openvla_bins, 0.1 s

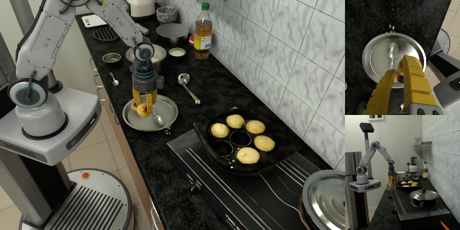R -96 -33 1027, 0 73 68, -66 51 -55, 34. Camera 758, 1 -73 -68

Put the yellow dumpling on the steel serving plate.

127 128 130 128 128 127 81
